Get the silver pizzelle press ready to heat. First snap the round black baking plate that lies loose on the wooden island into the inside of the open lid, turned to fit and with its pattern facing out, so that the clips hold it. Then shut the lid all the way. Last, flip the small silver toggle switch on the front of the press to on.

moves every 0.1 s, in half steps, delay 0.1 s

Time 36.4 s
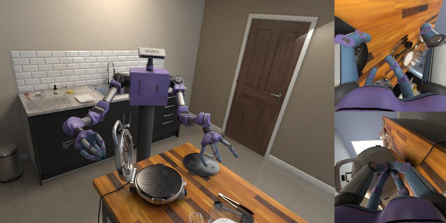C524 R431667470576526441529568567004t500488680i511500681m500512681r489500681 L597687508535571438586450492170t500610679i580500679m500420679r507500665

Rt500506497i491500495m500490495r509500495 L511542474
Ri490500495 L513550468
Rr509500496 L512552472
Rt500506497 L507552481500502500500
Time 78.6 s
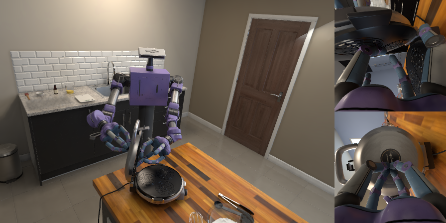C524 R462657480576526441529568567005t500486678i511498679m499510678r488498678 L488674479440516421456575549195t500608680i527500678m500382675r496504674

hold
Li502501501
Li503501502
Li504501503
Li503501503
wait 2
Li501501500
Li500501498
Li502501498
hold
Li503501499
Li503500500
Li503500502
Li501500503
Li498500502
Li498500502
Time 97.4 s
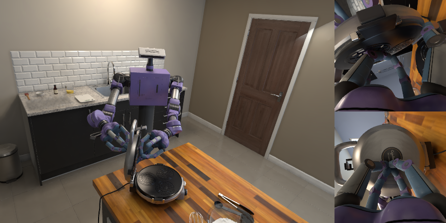C524 R462657480576525440529569567006t500482679i513493678m507507674r496496672 L483664477437526427474582551195t500613678i507499673m500382675r492505676

R534508497 L463490498501494498500
R536510497t500507497i494502497m496502502r495505504 L463490498501494496500i508502502
Rt500518491i478503487m495487493r510505495 Li507503501
Rt500528483i465504475m495474482r523505484 L463492498i507505501
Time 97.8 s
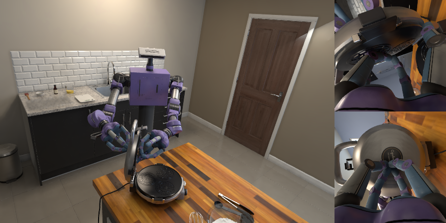C524 R463657480576525440529569567005t500482679i513493678m507507674r497495671 L483664477436526427475583551195t500613678i503498671m500382675r491506677

Rt500532480i461505470m494469477r527505479 Li507508501
Rt500532480r527504479 Li507510501
Rm493469476
R535512499t500532480i462506470r528503479 L461490498
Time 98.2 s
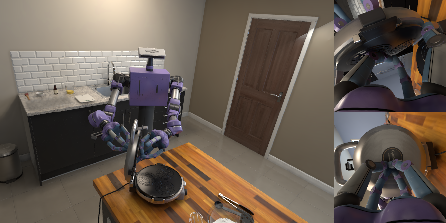C524 R463657480576524439531569566002t500484679i511493678m508506674r498497672 L483664477436525428475583551195t500613678i501498669m500382675r490507677

R537512500i461506470 L457490497
R539514500m493468476 L455490496502490494500
R538514504t500534478r527504478 L457490499i511503505
R538514506 L455490496503490495500i512504507
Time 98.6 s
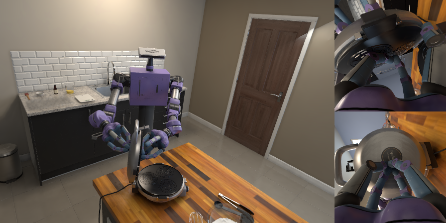C524 R464657479576524440530569566002t500482681i512491679m510504674r501495672 L482663477436525427476583550195t500612678i496498665m500382675r488510678

Ri459509468m490469475 Li512507508
Rr526505477 Li513510508
L460492495i512510507
Li511510506
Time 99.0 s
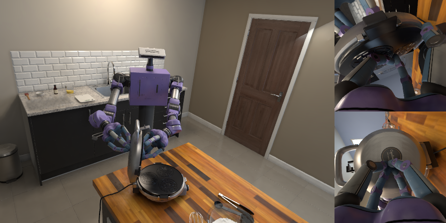C524 R465656479576525440530568566002t500482681i512491679m511503674r501495672 L482663477436526427477584550195t500612678i493497664m500382675r488510678

Li509510504
R500500500500500500500 L500500500500500500500i508510503
Li507510502
R502500499i459508468m490467474r527503477 Li507510502
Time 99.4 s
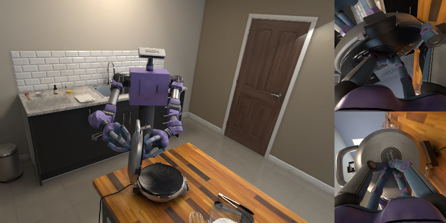C524 R464656479577524440531568567001t500485680i512493679m510506675r501498673 L483663478433524429478584549195t500610679i495499664m500382675r491512676

Li511505506r504491498
Li513505509
Ri459506468r526501477 Li514505510
R514506502t500527483i466506475m490473480r520501484 L481498495502494499500
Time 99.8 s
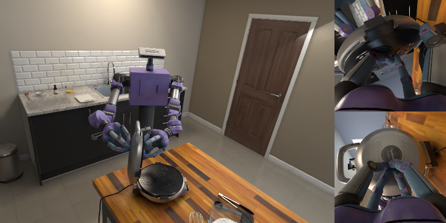C524 R464656479576525440530568566001t500485680i512493679m511506676r501498673 L482663478435525428478584550195t500609680i496499664m500382675r492512676

R529512506501500502500t500521488i474505483m491481487r512500491 L461496490507488498500i514506509
R500500500500500500500t500515492i482505490m491490494r503501497 L500500500500500500500i514507509
R500500500t500510495i491506496m491500501r494502503 Li514508509
Rt500507496i494505497m492501501r492500504 Li514509509
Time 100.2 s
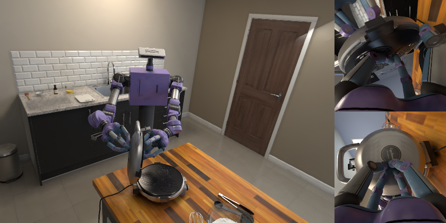C524 R464657478576524440530568567003t500485681i512493680m511507676r500498672 L483663478435525428477584549195t500608680i501500669m500382675r492511676

Li514508507
Rm492500500r493499503 L492500498i514507507
R506500502 L492502500i513505507
R521506506502498501500i494503497r493499504 L472500497502494499500i513502506
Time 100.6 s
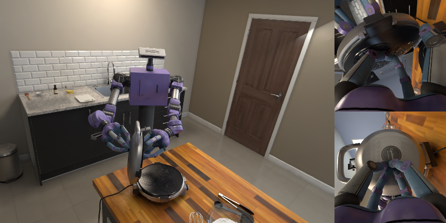C524 R463656478576524440530569566005t500484681i513493680m510508676r499498672 L483663478436526428477584550195t500608680i503502670m500382675r490506677

R542514511t500507496r493498504 L446498494505490495500i513500506
R546516512504498501500m492501501 L442498491505490495500i513497507
Rt500511494i490506495m489502502r491504505 L449502490i515494509
Rt500524487i474508484m488488492r504506497 Li514493509
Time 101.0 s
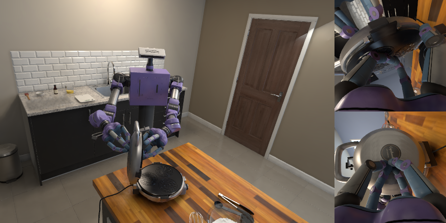C524 R464657479575526439530569566005t500479683i515489681m514504674r504491669 L480662478437527427477583550195t500609680i494502664m500382675r484503680

Rt500534479i460509471m488475481r516507487 Li514492509
Rt500538476i456509466m488471477r521508483 L460502487i514492509
R536512505i456510466m488472477 L466504487503488497500i514493509m501501499
R528510503i457510468m488473479r520508484 L474504489502486501500i513494509m502501499
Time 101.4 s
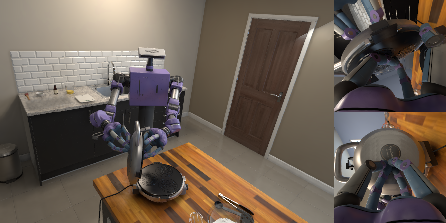C524 R465657479575525439530569566002t500480682i515489680m513501672r505491669 L480662479436526428477583550195t500609680i491499663m499381675r483502681

R520510503t500533480i461511473m487478483r516508488 L484506491501486502500i513495509m503501499
R510508501t500528484i466510478m487482488r511507493 L489506493501488502500i513497509m501500500r512502494
R503508497t500524487i472510483m487486492r507507497 L498506493501488504500i513499509
R496506493t500520490i477510487m487491495r502507500 L503508495498488506500i513501509m499500501
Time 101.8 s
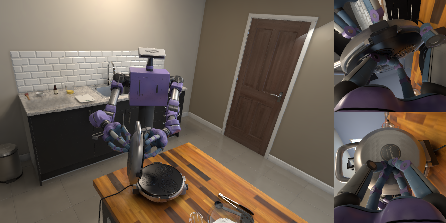C524 R465657479576526440530568567001t500482682i515490681m513503674r504494669 L481663479437523426472582550195t500610679i493498664m501382674r484501681

R493506488t500515492i483509491m487495498r497506503 L507510496498488508500i513503508
R494504484r498505503 L511510497497488510500i512505507
R494502482t500515492i481507490m488491496r500504502 L513512499497488512500i510507504
R494500482t500515492i481507489m489488494r502503500 L513514499497490512500i508508502
